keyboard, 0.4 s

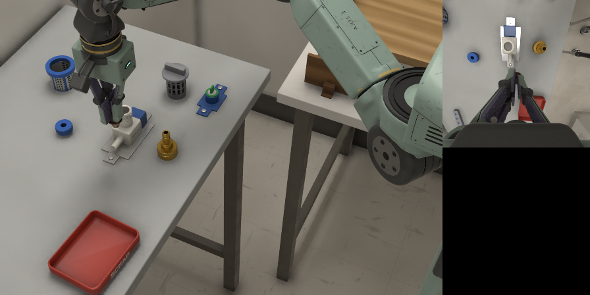R -185 835 829, 0 100 1, 91 0 -41, 3. Camera 1820, 0 75 67, 100 0 0

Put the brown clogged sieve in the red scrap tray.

> a9 s87 x3
